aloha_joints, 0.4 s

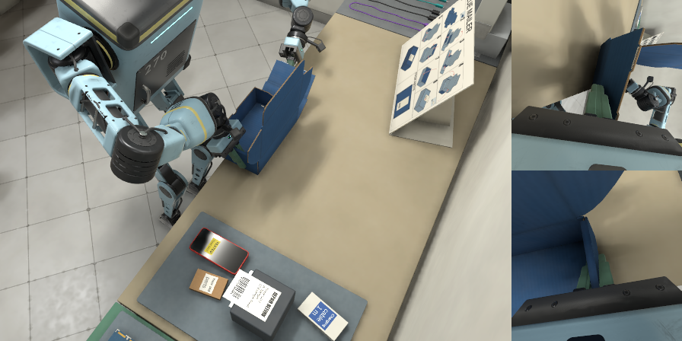R joints 117 25 -122 128 41 -75 116, 428 -94 25, 54 2 -84, 3 -100 0, 9. L joints 87 83 -100 121 153 -27 -16, 376 237 57, 26 -86 -44, 2 -45 89, 0. Torso joints 447. Base. Camera 865 -653 1072, -31 44 -84, 83 55 -2
[1.524, 1.456, -1.747, 2.116, 2.675, -0.465, -0.271, 0.00, 2.036, 0.432, -2.132, 2.237, 0.718, -1.311, 2.024, 0.08, 0.447, 0.000, 0.000, 0.000]

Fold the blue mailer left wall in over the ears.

[1.757, 1.333, -1.921, 2.095, 2.351, -0.356, 0.082, 0.23, 2.022, 0.428, -2.149, 2.234, 0.665, -1.319, 2.038, 0.00, 0.446, 0.000, 0.000, 0.000]
